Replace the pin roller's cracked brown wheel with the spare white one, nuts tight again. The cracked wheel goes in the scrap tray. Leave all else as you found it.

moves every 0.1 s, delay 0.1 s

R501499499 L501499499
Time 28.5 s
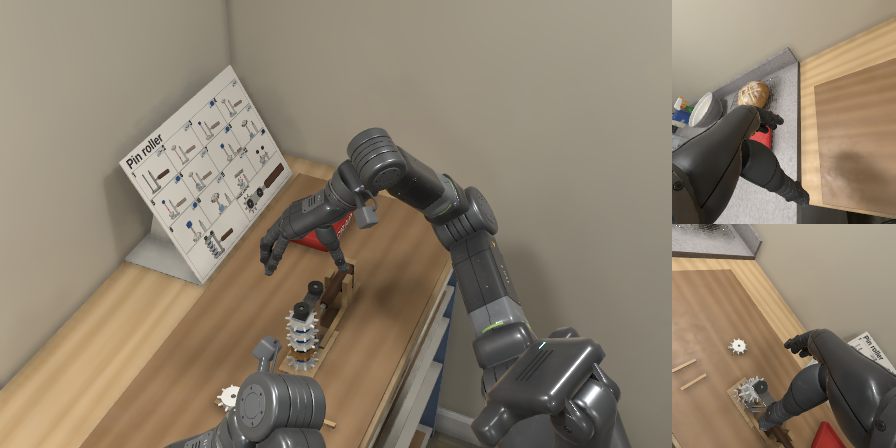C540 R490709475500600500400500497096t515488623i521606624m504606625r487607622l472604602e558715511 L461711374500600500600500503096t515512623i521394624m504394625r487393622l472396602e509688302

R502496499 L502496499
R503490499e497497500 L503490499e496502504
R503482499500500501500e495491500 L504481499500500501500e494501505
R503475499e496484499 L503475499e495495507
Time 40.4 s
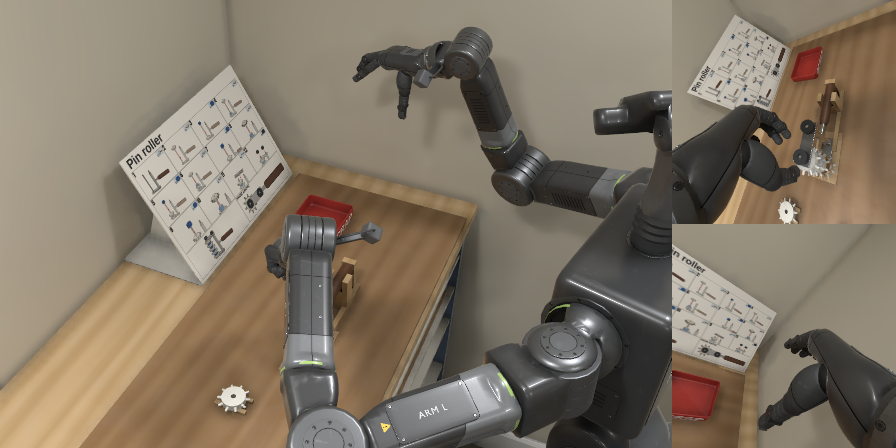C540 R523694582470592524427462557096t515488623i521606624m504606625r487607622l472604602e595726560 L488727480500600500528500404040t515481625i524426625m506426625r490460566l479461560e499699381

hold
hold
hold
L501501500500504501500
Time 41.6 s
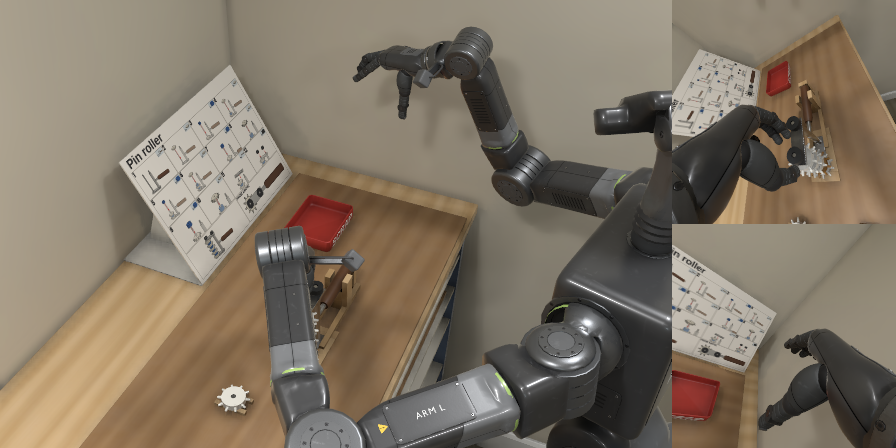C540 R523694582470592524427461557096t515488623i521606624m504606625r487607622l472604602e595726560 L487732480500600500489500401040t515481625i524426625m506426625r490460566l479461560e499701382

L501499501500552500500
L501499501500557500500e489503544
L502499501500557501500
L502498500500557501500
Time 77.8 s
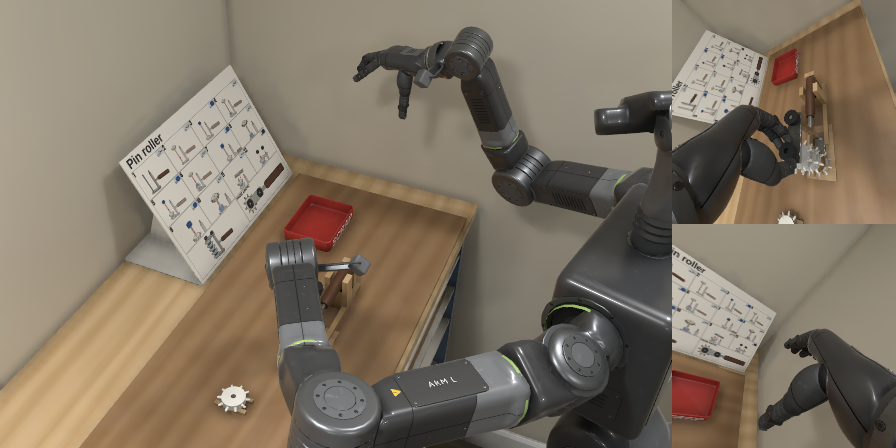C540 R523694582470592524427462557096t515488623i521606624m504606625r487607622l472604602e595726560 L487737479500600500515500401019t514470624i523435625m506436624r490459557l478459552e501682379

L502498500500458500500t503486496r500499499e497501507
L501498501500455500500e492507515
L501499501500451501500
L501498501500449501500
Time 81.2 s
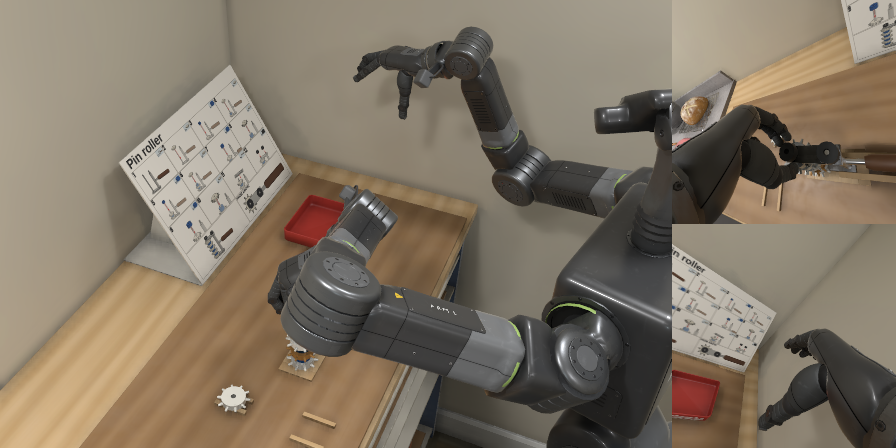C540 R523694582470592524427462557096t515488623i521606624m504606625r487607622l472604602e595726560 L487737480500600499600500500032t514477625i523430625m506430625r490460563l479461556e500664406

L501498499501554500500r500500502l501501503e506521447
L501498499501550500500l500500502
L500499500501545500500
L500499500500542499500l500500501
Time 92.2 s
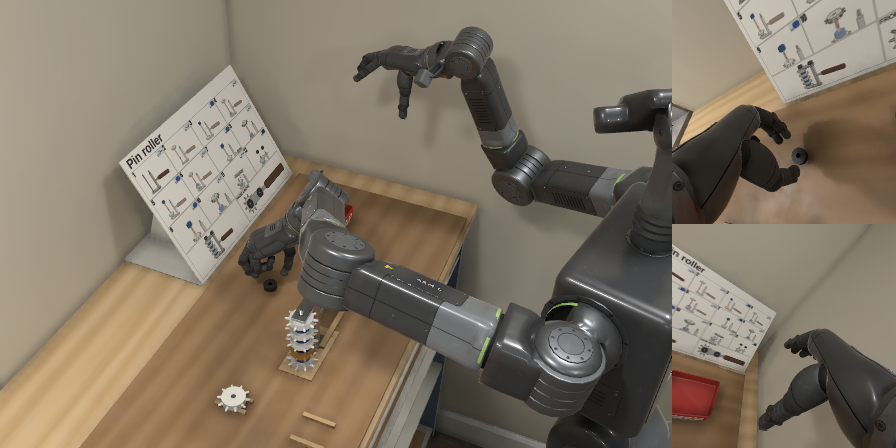C540 R523694583470592524427462557096t515488623i521606624m504606625r487607622l472604602e595726560 L470759527499600500600501494040t515481624i523426625m506426626r490460566l479461560e502689450

L501459499500518499500e496476481
L501459499500519499500
L503462496500519500500
L505465492500518500500
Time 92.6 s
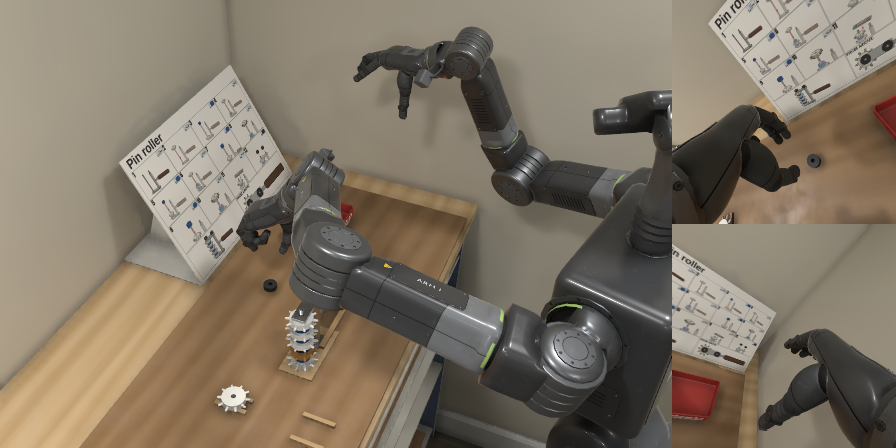C540 R523694583470592524427462557096t515488623i521606624m504606625r487607622l472604602e595726560 L470743527500600500595500468040t515481624i523426625m506426626r490460566l479461560e500679442

L509471487500517500500
L511476482500518500500
L515483477500518500500
L518489473500518499500e495495463
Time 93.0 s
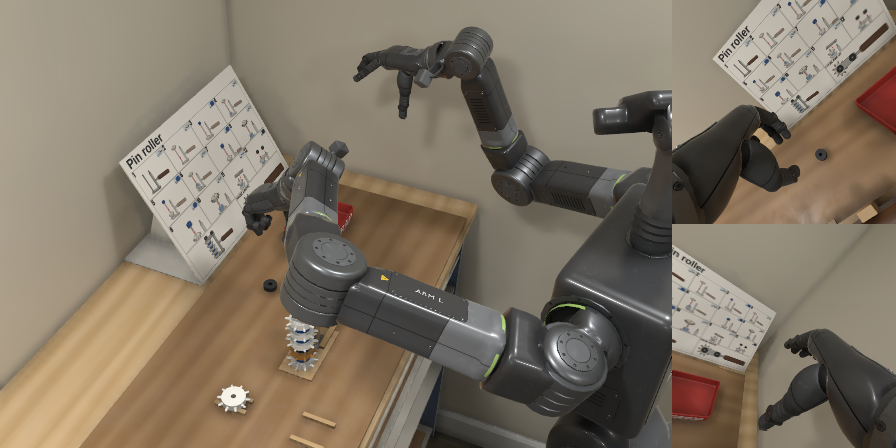C540 R523694583470592524427462557096t515488623i521606624m504606625r487607622l472604602e595726560 L473732521499600500583501445040t515481624i523426625m506426626r490460566l479461560e498674430

L521492470500518499500e496497460
L522495467500518500500e497501458
L523496466500518500500e499503458
L523496466500518499500
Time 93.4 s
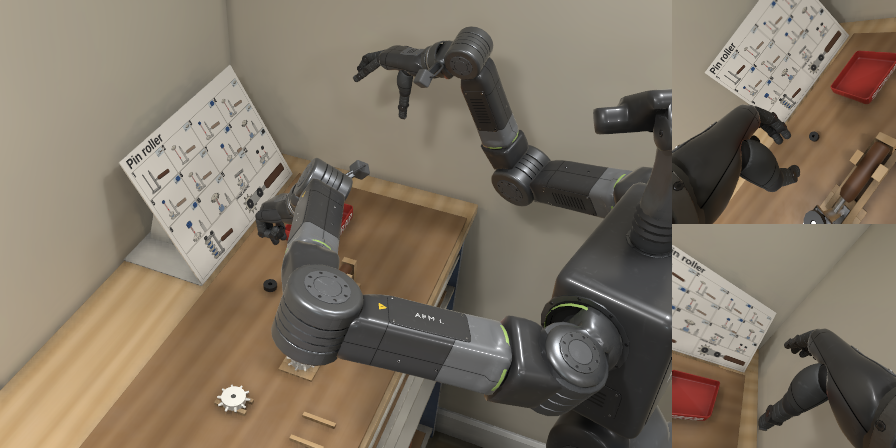C540 R523694583470592524427462557096t515488623i521606624m504606625r487607622l472604602e595726560 L482729509499600500567501426040t515481624i523426625m506426626r490460566l479461560e496673414

L522497468499518499500
L521498470499518500500
L517504476500517500500
L512513483500516499500
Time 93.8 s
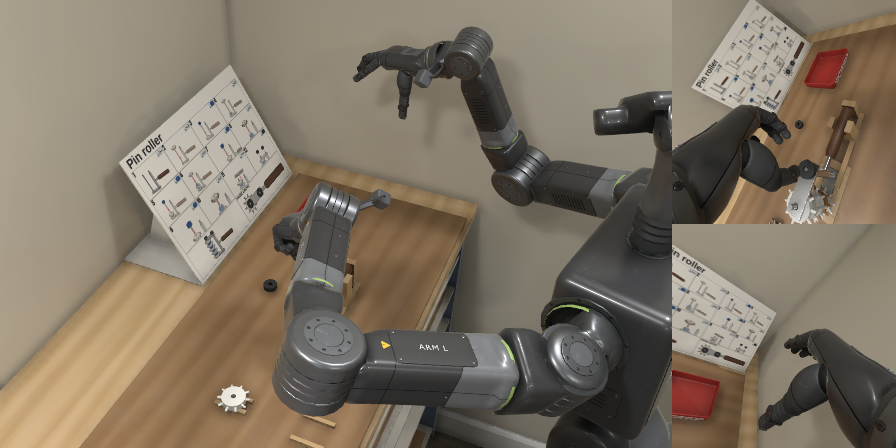C540 R523694582470592524427462557096t515488623i521606624m504606625r487607622l472604602e595726560 L490729496499600500546501411040t515481624i523426625m506426626r490460566l479461560e497676397

L507519490499513499500
L504520496499511499500e499508496
L502515499500515500500
L501507500500523500500
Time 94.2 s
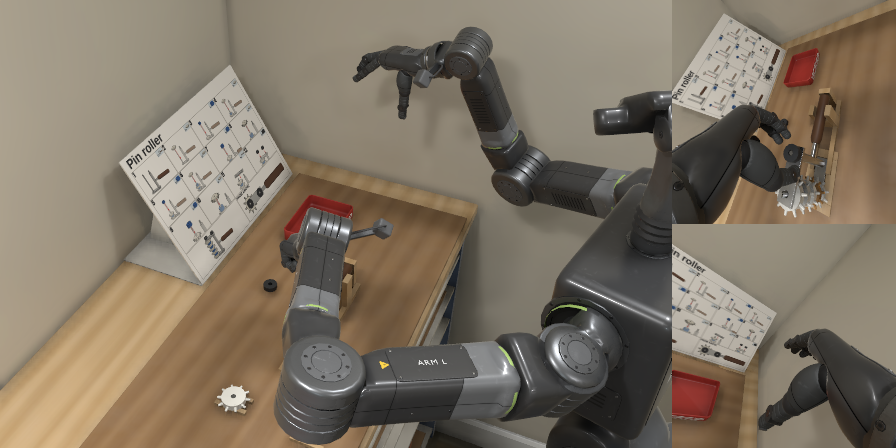C540 R523694582470592524427462557096t515488623i521606624m504606625r487607622l472604602e595726560 L493736493500600499528500404040t515481624i523426625m506426626r490460566l479461560e497680391

L501501500500532500500
L501499500500538500500
L501499500500543500500
L501499500500547500500
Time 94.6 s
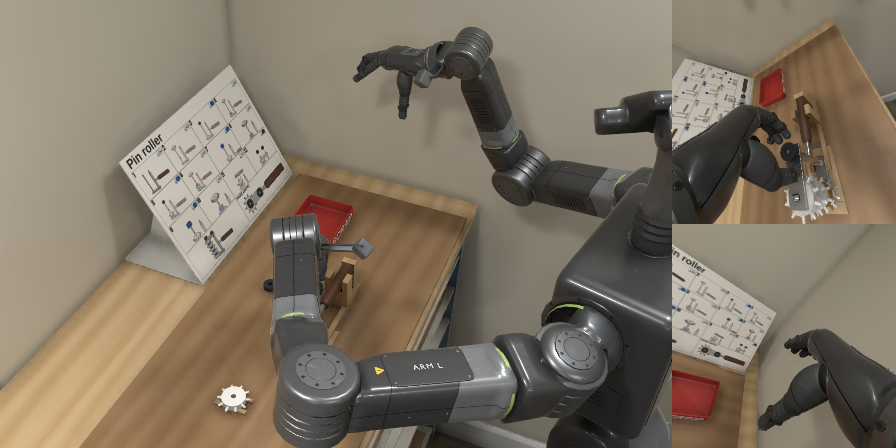C540 R523694582470592524427461557096t515488623i521606624m504606625r487607622l472604602e595726560 L493738493500600499482499402040t515481624i523426625m506426626r490460566l479461560e496685392

L501499500500551500500
L502499500500553500500
L502499500500553500500e496507546
L502500500500553500500
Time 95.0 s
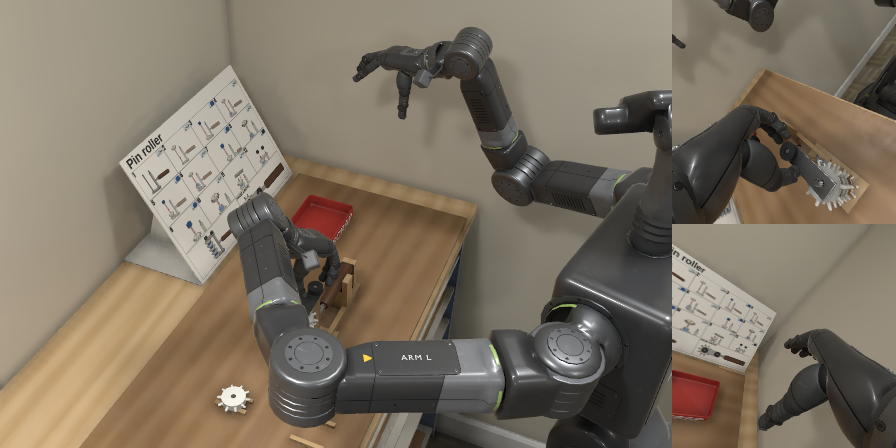C540 R523694582470592524427462557096t515488623i521606624m504606625r487607622l472604602e595726560 L493738493500600500423500437040t515481624i523426625m506426626r490460566l479461560e493691404

L502499500499553500500e502500554
L502500500499546501500
L501499500499537501500
L501499499499522501500
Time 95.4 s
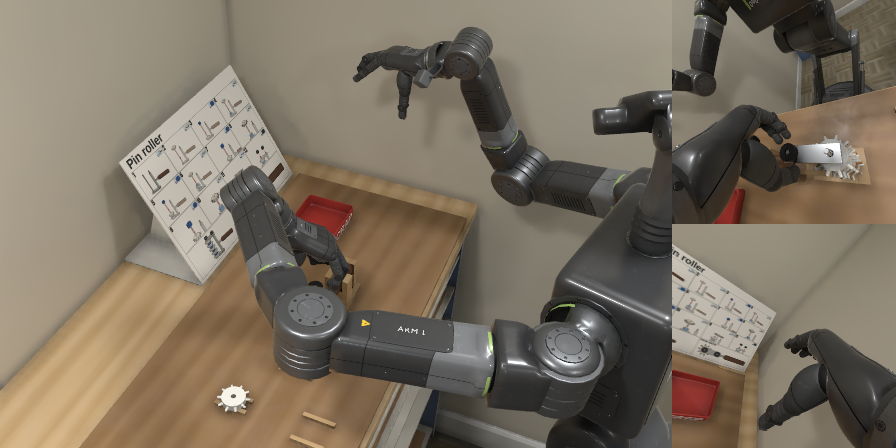C540 R523694583470592524427462557096t515488623i521606624m504606625r487607622l472604602e595726560 L493738493500600501400500500040t515481624i523426625m506426626r490460566l479461560e493692423

hold
hold
hold
hold
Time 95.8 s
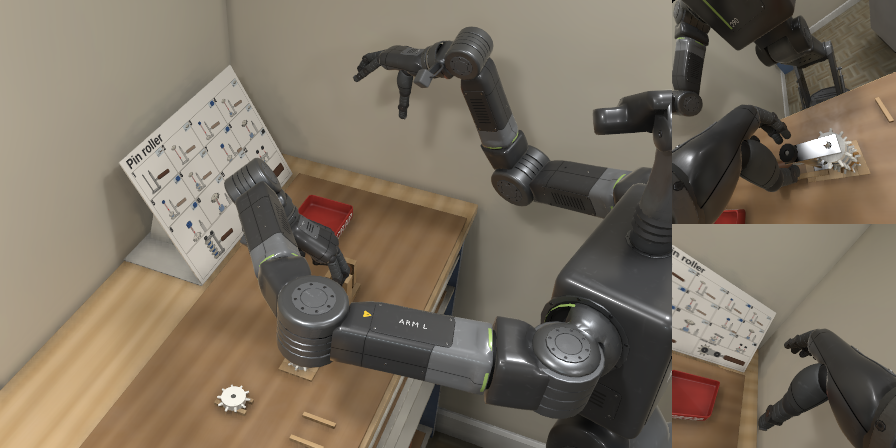C540 R523694582470592524427461557096t515488623i521606624m504606625r487607622l472604602e595726560 L493738493500600500401500513040t515481624i523426625m506426626r490460566l479461560e494692429

hold
hold
L501499501
hold
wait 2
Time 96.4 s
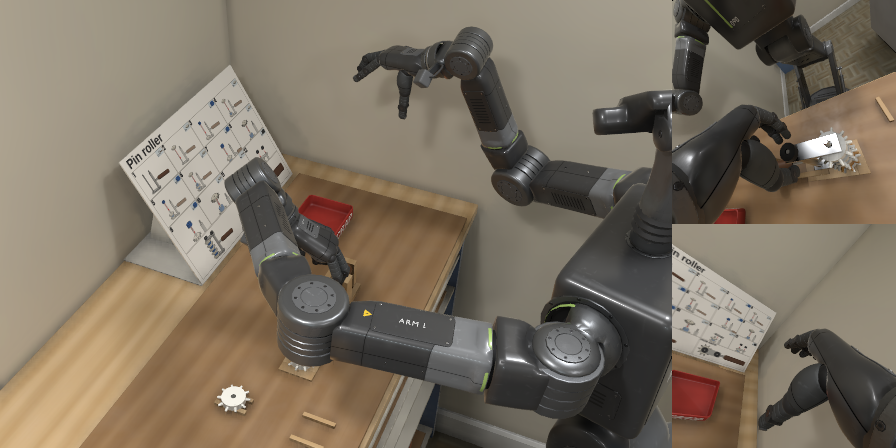C540 R523694583470592524427462557096t515488623i521606624m504606625r487607622l472604602e595726560 L493738493500600500401500513040t515481624i523426625m506426626r490460566l479461560e494692429

L502500499t500495500i500505500m500506500
Lt500489500i500511500m500512500
Lt500488500i500512500m500512500
L501498499t500489500i500512500m500512500
Lt500502500i500503500m500501500
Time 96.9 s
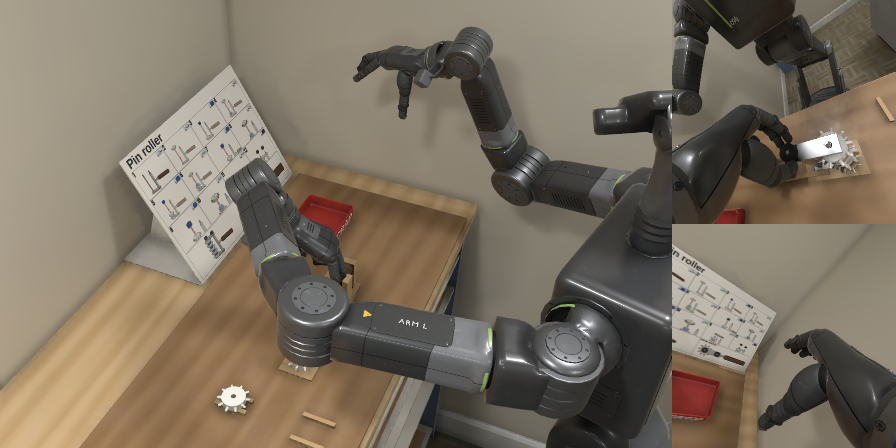C540 R523694582470592524427462557096t515488623i521606624m504606625r487607622l472604602e595726560 L493738493500600500401500513023t515473624i524435625m506435626r490460566l479461560e494692429

Lt501489497i499504498m500506497r500500499l500500499
Lt502477492i498508496m499510494r500500497l500500497
Lt503467487i498513495m499515493l501500497
Lt503470488r500500497
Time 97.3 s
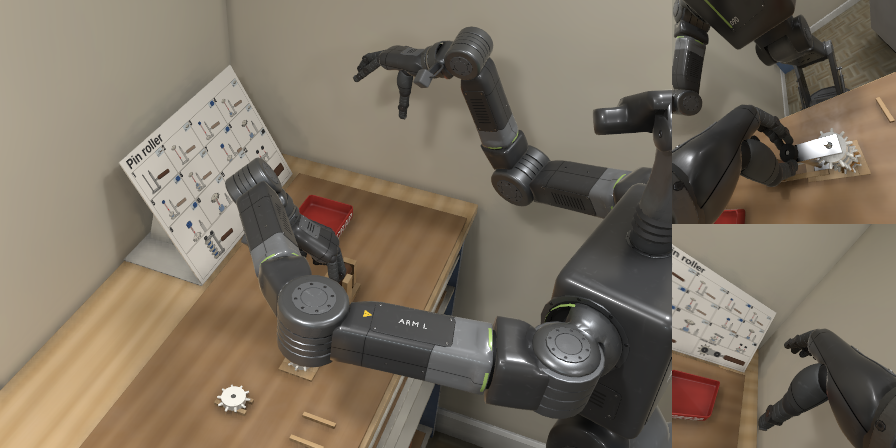C540 R523694583470592524427462557096t515488623i521606624m504606625r487607622l472604602e595726560 L493738493500600500401500513020t515472624i524437625m506437626r490460565l479461559e494692429

Lt503470488i498515495m500516493r500500497l501499497
hold
Lr500500497
Lr500500497l500500498
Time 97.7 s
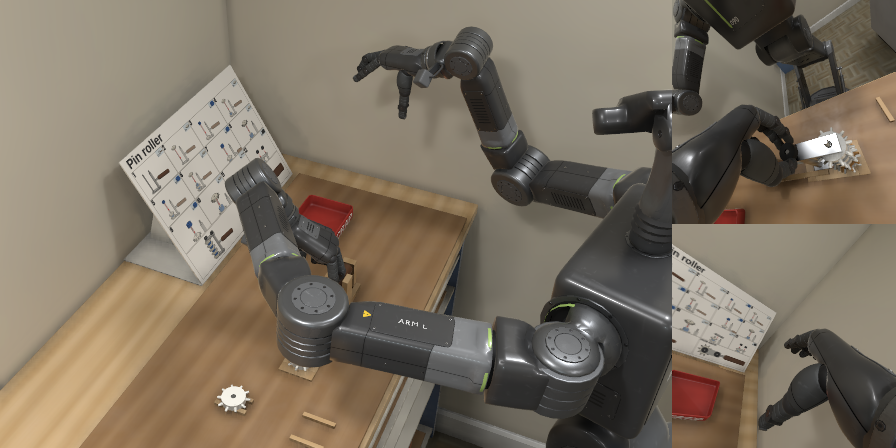C540 R523694583470592524427462557096t515488623i521606624m504606625r487607622l472604602e595726560 L493738493500600500401500513018t516470624i524437625m506437625r490460561l479460555e494692429

hold
Lr500499497l500500498
L501498498
hold
Lr499499499l500499499
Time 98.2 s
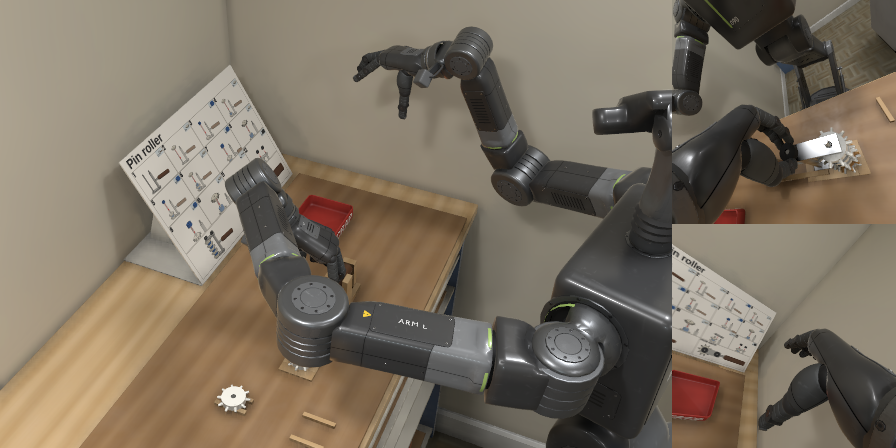C540 R523694583470592524427462557096t515488623i521606624m504606625r487607622l472604602e595726560 L493738493500600500401500513018t516471624i524438625m507437626r491459557l479460552e494692429

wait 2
L501498499500492500500r500499499l500499499e499498495
L501498499500484500500
L501498498501479500500
L501498499501479500500
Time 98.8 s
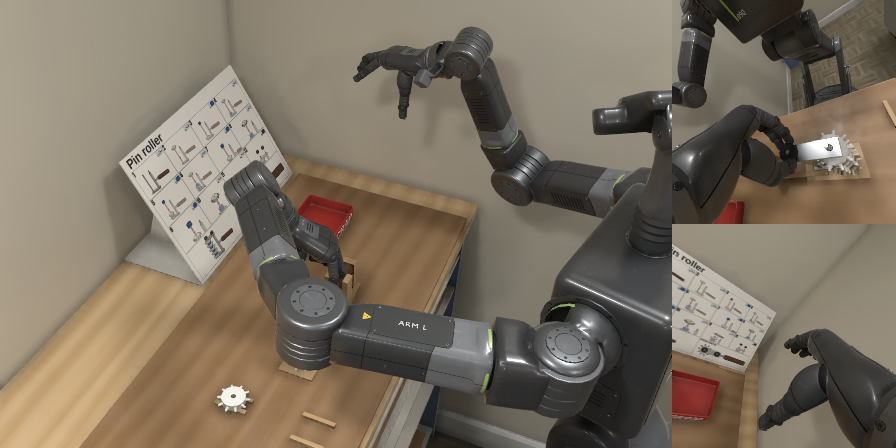C540 R523694583470592524427462557096t515488623i521606624m504606625r487607622l472604602e595726560 L493738493500600499400500503018t514470624i525438625m507437626r490458556l478459551e494692426

L501498499500479500500e498499482
L501497500500479500500t509471488m499517492r500499500
L501497500501478500500
L501498500501478500500t513471488m498518491
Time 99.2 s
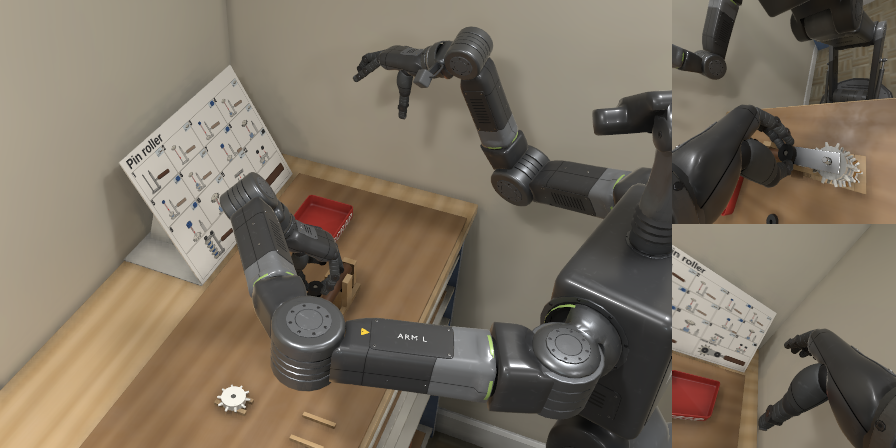C540 R523694582470592524427461557096t515488623i521606624m504606625r487607622l472604602e595726560 L493738492500600499404500473017t508470623i525439625m507436626r490458556l478458551e493692418

L501498500500478500500t515470488e500497480
L501497500500478501500
L501497500500478501500t518471488
L501497500501478501500
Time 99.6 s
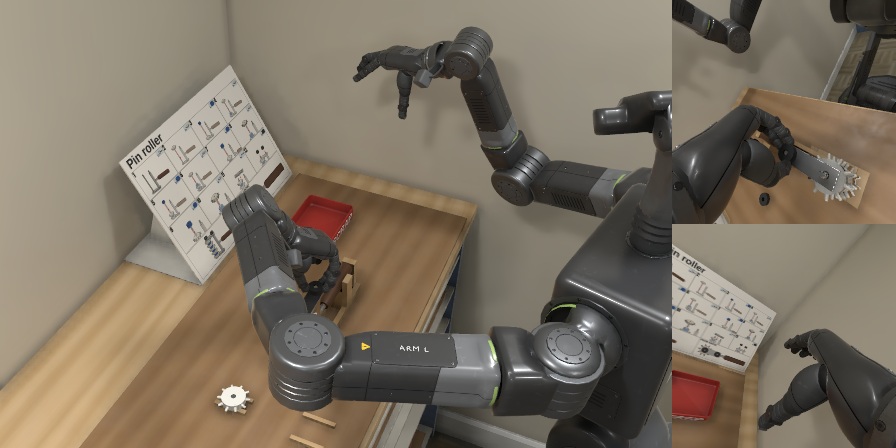C540 R523694582470592524427462557096t515488623i521606624m504606625r487607622l472604602e595726560 L493738493500600499416500446016t506469623i525439625m506437625r490457556l478458551e493691410

L501497500501478500500t520471488i496513495
L501497499501480500500
L501498499500487500500t511471488i496518493m500514494
Lt501472488i497521492m500510495
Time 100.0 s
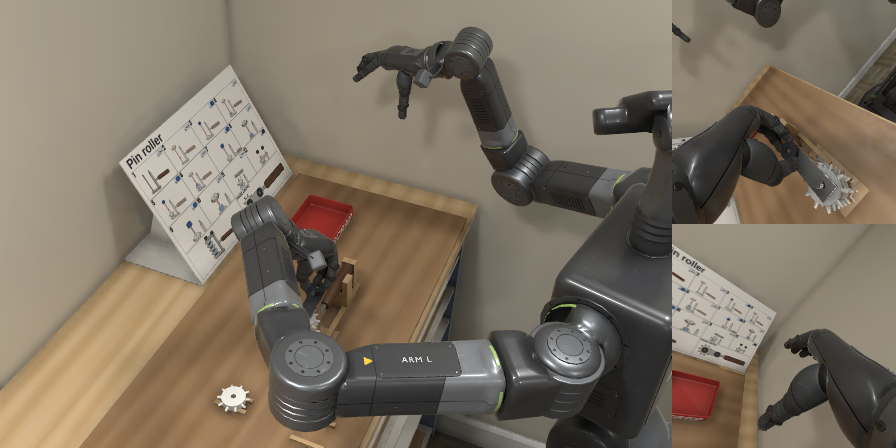C540 R523694583470592524427462557096t515488623i521606624m504606625r487607622l472604602e595726560 L493738493500600500435500424016t522469624i524435626m505441624r490457556l478458551e494691402

Lt497473489m501508496
hold
Lt495473489
hold
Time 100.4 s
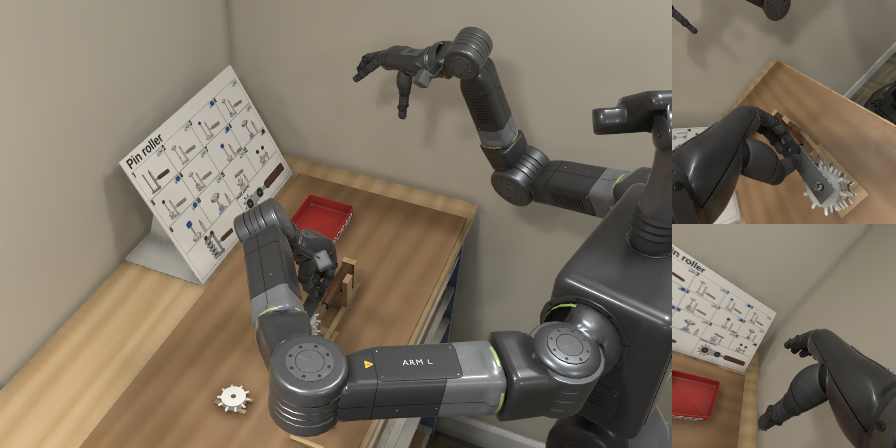C540 R523694583470592524427462557096t515488623i521606624m504606625r487607622l472604602e595726560 L493738493500600500439500421015t525469624i524434626m506443624r490457556l478458551e494691401

L502498498500499500500t494475490i497518494m500507496e500497500
L502498498500487500500t493478492i498516495m500506497e502493491
L502498499500473501500t493481493i498515495m500505497
L502498499500464501500t494482494i498514496m500505498e506486479
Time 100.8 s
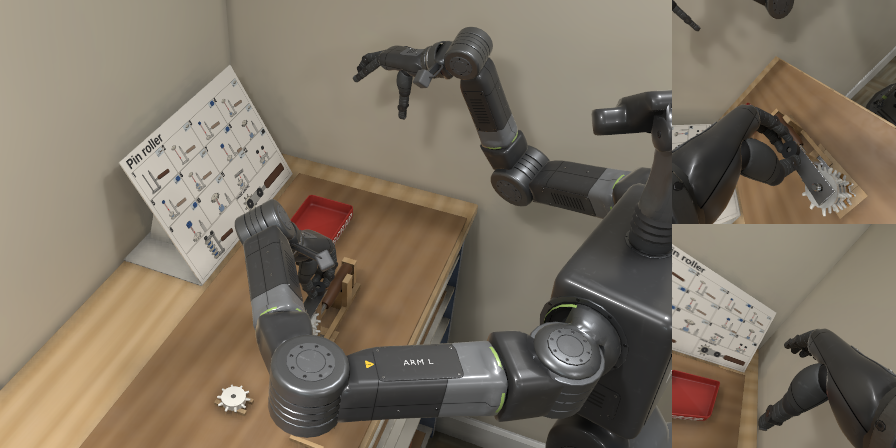C540 R523694583470592524427462557096t515488623i521606624m504606625r487607622l472604602e595726560 L493738493500600500445500417017t521469624i524434626m506441624r490457556l478458551e494690399

L502499499500460500500t497483495
L501498500500459500500t500485496e506482487
L501498500500459500500t504485496i497512496
L501499500500460500500
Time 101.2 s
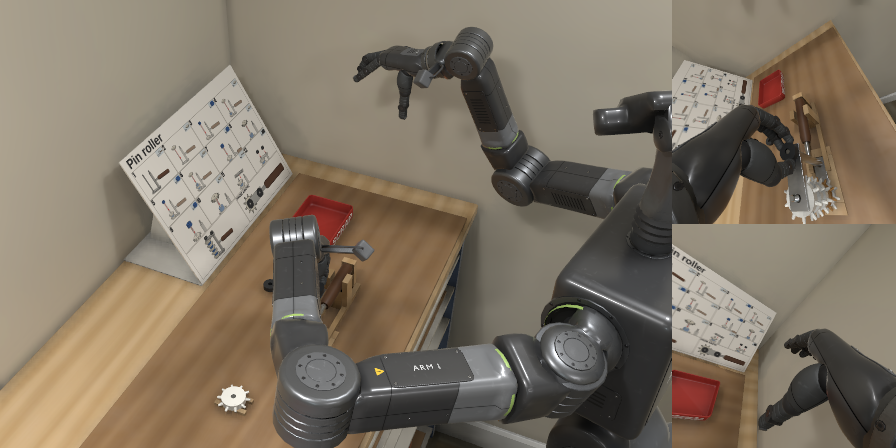C540 R523694582470592524427462557096t515488623i521606624m504606625r487607622l472604602e595726560 L493738493500600500496500400018t512470624i525436626m506438625r490457556l478458551e497684391

L501499499500460500500i498510496m500507497e502482507
L502499499499458500500t505484495i498510497
L502499500499456500500m500506498e499482524
L502499500500452500500
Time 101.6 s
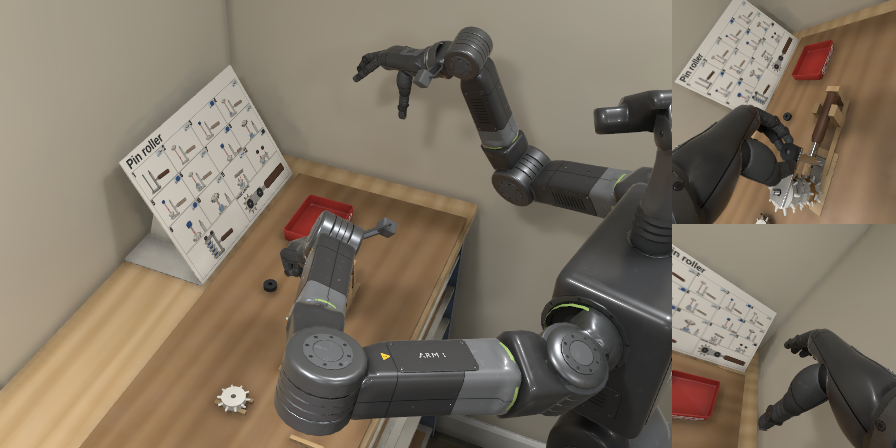C540 R523694582470592524427462557096t515488623i521606624m504606625r487607622l472604602e595726560 L493738493500600500551500414019t514471624i524436625m506438625r490457556l478458551e497677393

L501498500500447501500t504485496
L501499500500444500500e501484554
L501499501499442500500
L502499500499442500500
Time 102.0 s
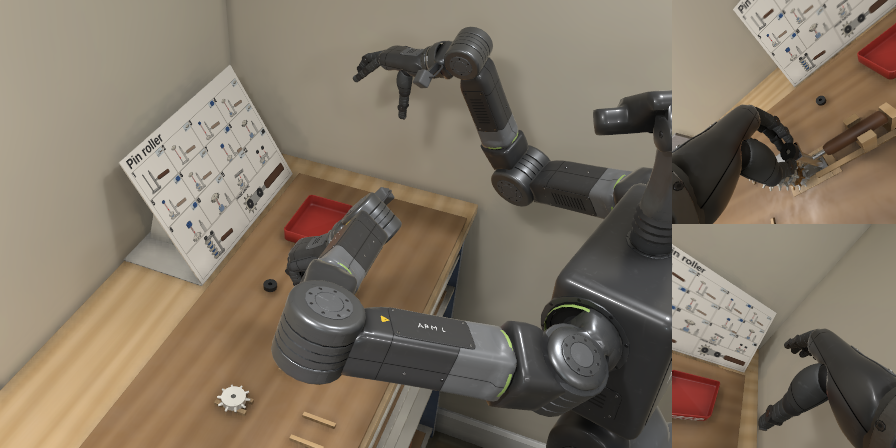C540 R523694582470592524427462557096t515488623i521606624m504606625r487607622l472604602e595726560 L493738493500600501595500468019t514471624i524436626m506439625r490457556l478458551e497671409

L502499500499442500500e507499554
L502499500499443500500e512494550
L502499500499443499500e516489546
L502499499499442499500e520485543
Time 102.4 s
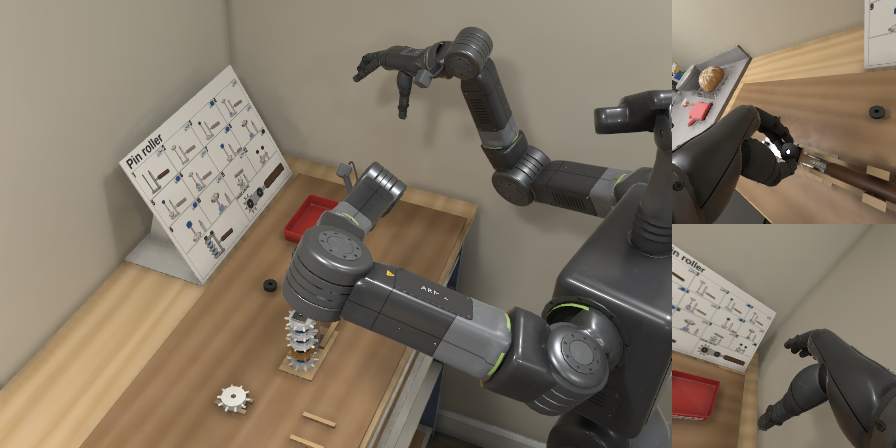C540 R523694583470592524427462557096t515488623i521606624m504606625r487607622l472604602e595726560 L493738493499600501589500547019t514471624i524436625m506439625r490457556l478458551e500669430

L502499499500442499500e517491536
L502499499500448500500e514495528
L502499499500457499500t505484496m500505498e512496522
L501499499500471499500e512492516
